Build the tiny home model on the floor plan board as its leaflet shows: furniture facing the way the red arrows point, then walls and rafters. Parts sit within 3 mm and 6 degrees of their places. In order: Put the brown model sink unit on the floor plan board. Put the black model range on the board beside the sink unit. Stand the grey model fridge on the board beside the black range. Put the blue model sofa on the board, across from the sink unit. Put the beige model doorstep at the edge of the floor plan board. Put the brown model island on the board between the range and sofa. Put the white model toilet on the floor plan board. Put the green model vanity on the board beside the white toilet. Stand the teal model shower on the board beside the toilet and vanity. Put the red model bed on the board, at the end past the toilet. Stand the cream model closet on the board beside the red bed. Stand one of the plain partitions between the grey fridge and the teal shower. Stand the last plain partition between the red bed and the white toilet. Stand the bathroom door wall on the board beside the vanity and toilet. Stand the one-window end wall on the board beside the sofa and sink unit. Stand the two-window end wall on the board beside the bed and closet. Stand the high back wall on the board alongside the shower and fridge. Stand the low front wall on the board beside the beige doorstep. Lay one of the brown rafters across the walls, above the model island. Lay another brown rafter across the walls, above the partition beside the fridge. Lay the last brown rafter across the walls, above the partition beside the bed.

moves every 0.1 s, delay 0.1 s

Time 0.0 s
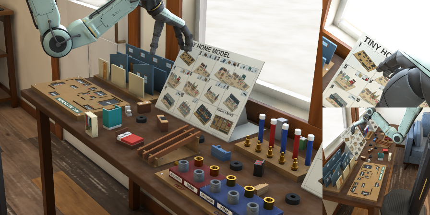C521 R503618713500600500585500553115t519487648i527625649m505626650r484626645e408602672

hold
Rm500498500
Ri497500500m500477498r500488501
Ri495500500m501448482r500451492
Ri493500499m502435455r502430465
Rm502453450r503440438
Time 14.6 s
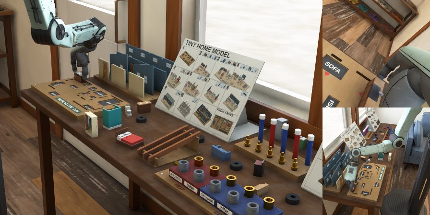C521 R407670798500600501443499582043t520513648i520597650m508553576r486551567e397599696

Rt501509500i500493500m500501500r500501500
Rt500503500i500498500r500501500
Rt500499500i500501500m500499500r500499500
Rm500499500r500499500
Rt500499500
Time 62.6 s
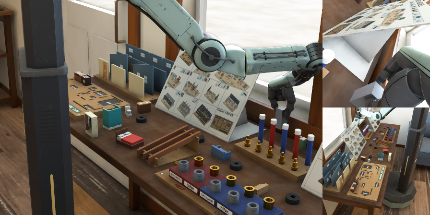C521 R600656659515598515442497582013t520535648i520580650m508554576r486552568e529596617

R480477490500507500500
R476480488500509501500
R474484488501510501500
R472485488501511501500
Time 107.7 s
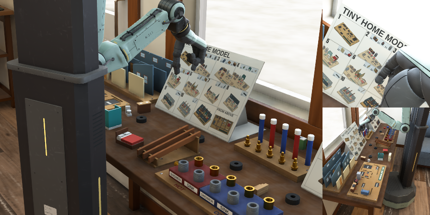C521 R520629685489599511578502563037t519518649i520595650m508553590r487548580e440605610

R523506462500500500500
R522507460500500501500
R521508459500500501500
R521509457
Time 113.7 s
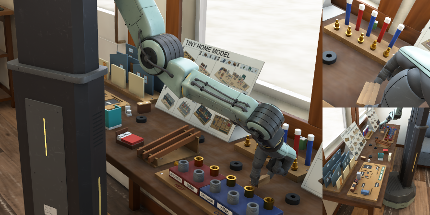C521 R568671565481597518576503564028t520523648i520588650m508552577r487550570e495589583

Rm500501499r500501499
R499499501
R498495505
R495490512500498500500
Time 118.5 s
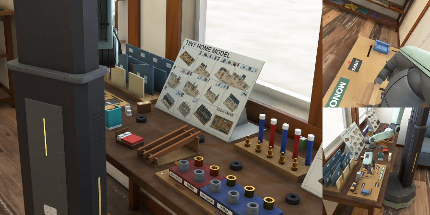C521 R411664745478596484454504589028t519523649i520588650m508554576r486551568e450603644

R457507521501493501500
R462509518501494500500
R474511513501496500500
R485511508
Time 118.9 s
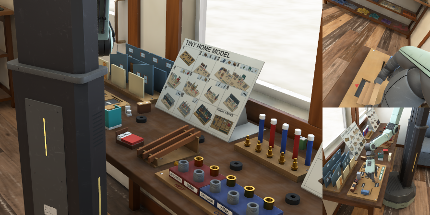C521 R392667753480596482444504583028t519523649i520588650m508554576r486551568e443597659

R494506504501499501500
R499501501
hold
hold
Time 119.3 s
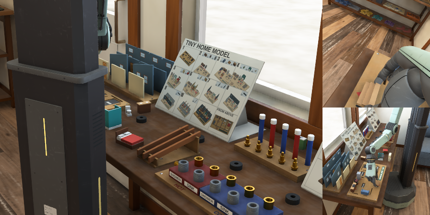C521 R388670756479596482442503582028t519523649i520588650m508554576r486551568e441595663

R502503502499501506500
R503505502499501511500
R502505502
R502505500500500502500
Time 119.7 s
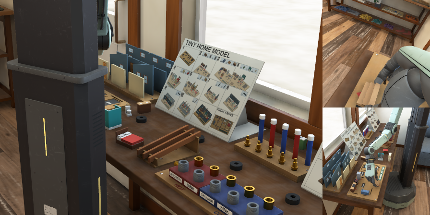C521 R388671756471594481443499582028t519523649i520588650m508554576r486551568e442595664

R503502499500500501500
R504501498
R503500499500500499500
R502501500500500497500
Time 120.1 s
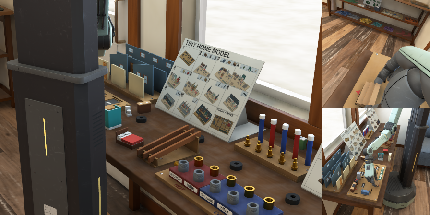C521 R389672756469593481443497582028t519523649i520588650m508554576r486551568e443595664

R499502500500500493500
R496502499500500490500
R496501499
R497501500500500498500
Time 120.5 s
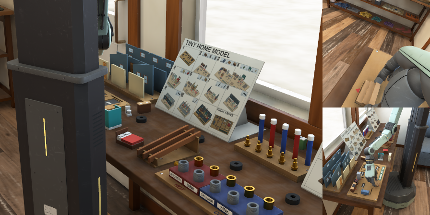C521 R389673756478596481443503582028t519524649i520588650m508554576r486551568e441595664

hold
hold
hold
hold
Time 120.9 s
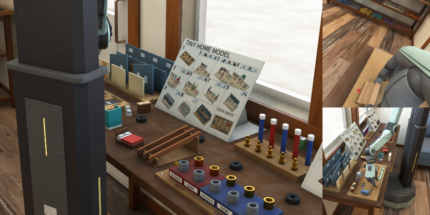C521 R388673756480596481443504582028t519524649i520588650m508554576r486551568e441594664

Rt500505499i500495499
Rt500501500i500500501
Rt500499500i500501500
hold
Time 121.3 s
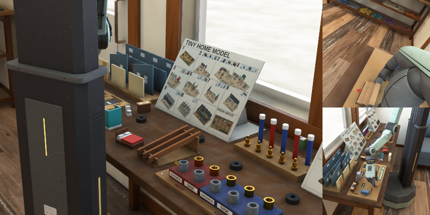C521 R388673756480596481443504582029t519523649i519589650m508554576r486551568e441594664

Rt500499500i500501499
Rt500499500i500501500
Rt500495500i500505500m500500501r500500501
Rt500494500i500506500m500499506r500498505
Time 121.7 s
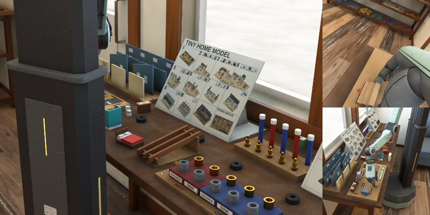C521 R388673756480596481443504582031t519522649i520590649m508554576r486551568e441594664

Ri500504500m500498509r500499506
Rt500498500m500498509r500499506
Rm500500507r500499506
Rm500501505r500499506
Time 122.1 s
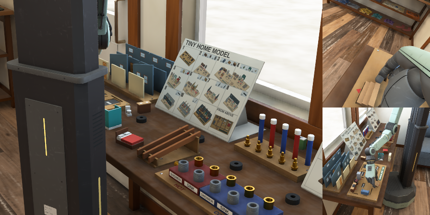C521 R388673756480596481443504582038t519516649i520596650m508552584r487550574e441594664

R500497500r500499504
R500491500
R500488499m500500501
R500487499
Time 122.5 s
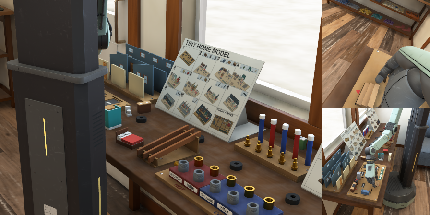C521 R388672756480596482443504582039t519516649i520596650m508553589r487549579e441595663

R500490500
R500495501
hold
R500500500
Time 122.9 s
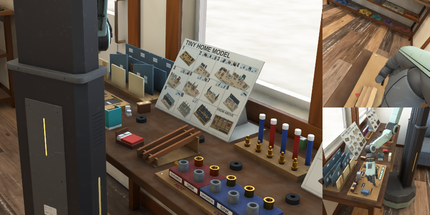C521 R388667756480596482443504582039t519516649i520596650m508553590r487549579e441595662

hold
R502498499500501500500t500497500i500503500
R507496497501504499500
R515496494501508499500
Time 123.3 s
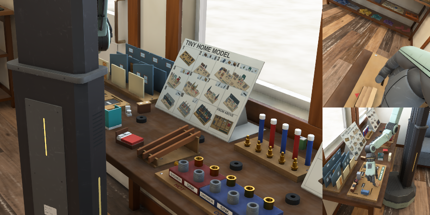C521 R388667756480596482444504583039t519516649i520596650m508553590r487549579e441595662

R523497490501511499500
R528497487502514498500
R532498485502517497500
R534499485501518497500
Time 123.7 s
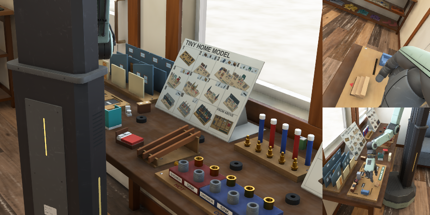C521 R398665752479597487458503591043t519514649i520598650m508553590r487549579e445600650

R534500486501517497500
R533500486501517497500
R533500486501518497500
R534500486501518497500
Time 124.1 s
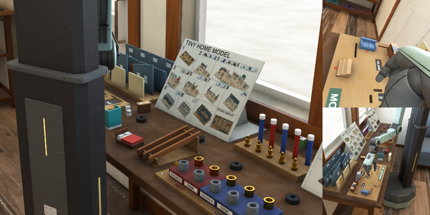C521 R413665746480598495484502599043t519514649i520598650m508553590r487549579e449604635

R534500486501518496500
R533500486500518496500
R533500486500517496500
R534500486500517496500
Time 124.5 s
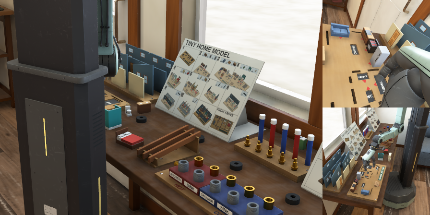C521 R428665740484599501512501599043t519514649i520598650m508553590r487549579e451606623

R534500486500518496500
R533500486499518496500
R533500486499518497500
R533500487499518497500
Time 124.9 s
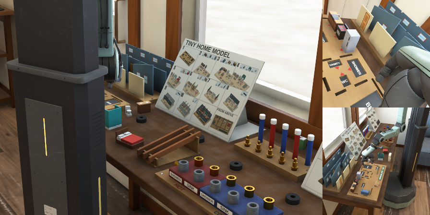C521 R443664733489599505539500592043t519514649i520598650m508553590r487549579e452606616

R533500487498518496500
R534500487498518496500
R534500487498518496500
R533500487498517496500
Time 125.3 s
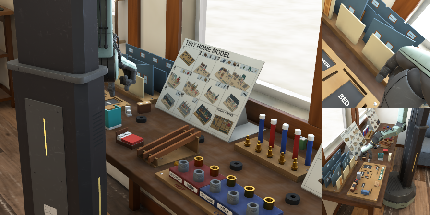C521 R458664727495600505562499578043t519514649i520598650m508553590r487549579e452606612

R532500487498517497500
R531502488498517497500
R529504490498515497500
R523506492498512498500
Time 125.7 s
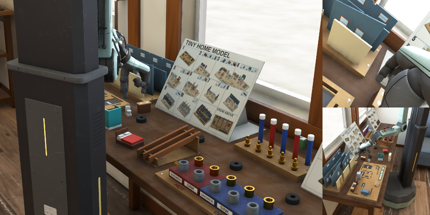C521 R473664721500600504581498559043t519514649i520598650m508553590r487549579e452606612

R516508494498508498500
R508507497499505498500
R503503499
hold
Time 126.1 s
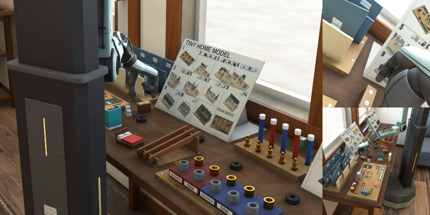C521 R480667718502600502588498548043t519514649i520598650m508553590r487549579e452606613

hold
hold
R500504500
R500509500
R500513501
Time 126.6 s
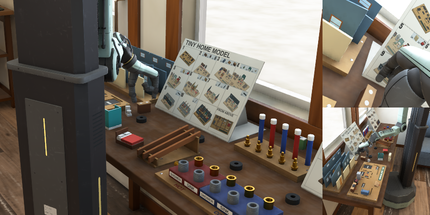C521 R481668718503600501588497547043t519514649i520598650m508553590r487549579e452606613

R500515500500501500500
R500513500
R500509500
R500505500
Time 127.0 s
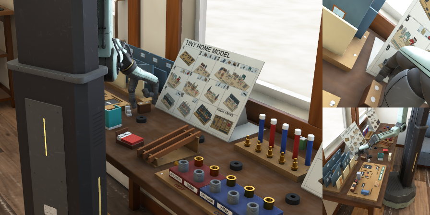C521 R481674718503600501588497547043t519514649i520598650m508553590r487549579e452606614

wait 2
Rt500502500i500498500
Rt500505500i500495500
Ri500495500
Rt500505500i500495500
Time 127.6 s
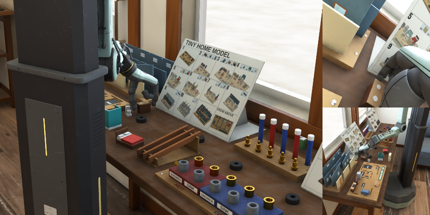C521 R481675718503600501588497547042t519514649i520598650m508553590r487549579e452606614

Rt500504500i500495500
Rt500504500i500495500
Rt501504500i500496500
Rt501504500i500496500
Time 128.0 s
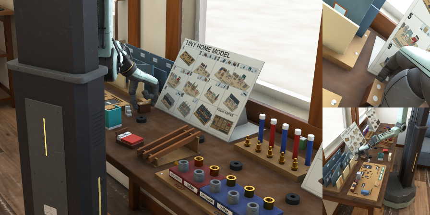C521 R481675718503600501588497547032t519521649i520590650m508553590r487549579e452606614

Rt500504500i500496500
Rt500499500i500499500
Rt500503499i500497499m500500499
Rt501507499i501494499m500500496r500500497
R500499500t501511498i501491499
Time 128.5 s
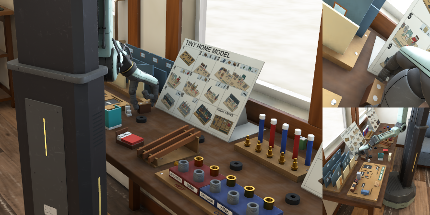C521 R481675718503600501588497547029t519523649i520588650m508553589r487549579e452606614

R500493500m500500496r500500496
R500487500i501490499m500500496r500500497
R500484500m500500496r500500497
R500485500t500509499m500500496r500500497
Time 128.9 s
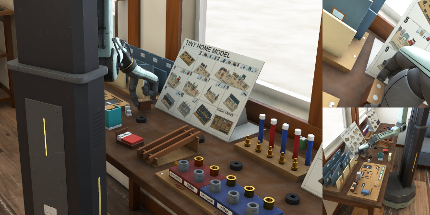C521 R481671718503600502588497547026t520525648i520587650m508553583r487549575e452606614

R500491500m500500496r500501497
hold
Rt501510498m500500497r500501497
Rm500501497r500501497
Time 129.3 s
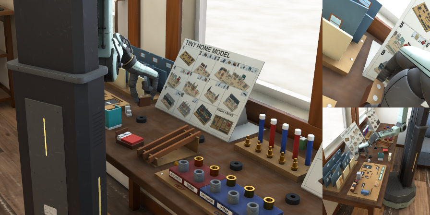C521 R481668718503600501588497547026t519524649i520587650m508553579r487550571e452606613

R499499501
R496495502500498500500
R491491503500495500500r500501499
R482491506500491501500
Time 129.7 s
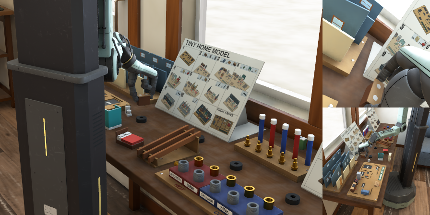C521 R480667719503600502587497549027t520525648i520587650m508554576r487550568e452606614

R474493510500487500500
R469493512500484500500
R466494513500482500500
R466495513500482501500
